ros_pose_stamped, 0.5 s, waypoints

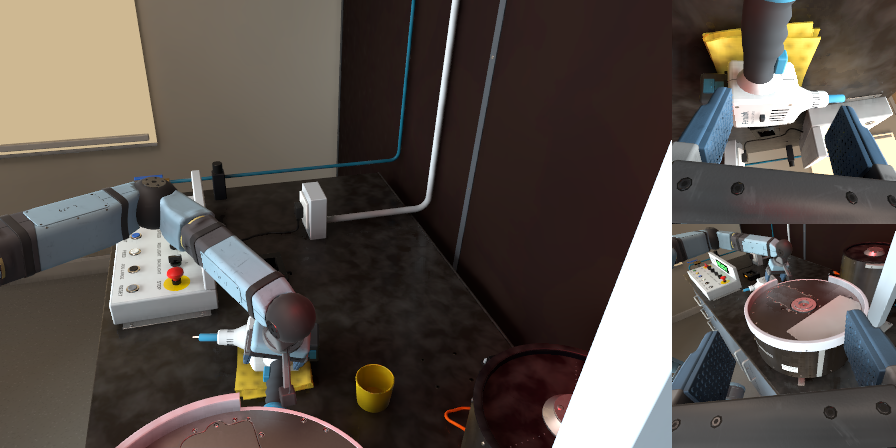R 607 -127 457, -13 99 -7, 99 14 9, 94. L 430 637 153, -40 24 -89, -81 -54 22, 80. Camera 851 80 866, -40 75 -53, 87 49 3
right_pose: {position: {x: 0.6072, y: -0.1273, z: 0.4570}, orientation: {x: -0.454, y: -0.573, z: -0.473, w: 0.492}}
right_gripper: {position: 0.0940}
left_pose: {position: {x: 0.4302, y: 0.6370, z: 0.1531}, orientation: {x: -0.843, y: 0.481, z: 0.240, w: 0.004}}
left_gripper: {position: 0.0798}

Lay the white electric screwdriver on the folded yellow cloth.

right_pose: {position: {x: 0.6072, y: -0.1272, z: 0.4570}, orientation: {x: -0.454, y: -0.573, z: -0.473, w: 0.492}}
left_pose: {position: {x: 0.4319, y: 0.6382, z: 0.1496}, orientation: {x: -0.843, y: 0.481, z: 0.240, w: 0.004}}
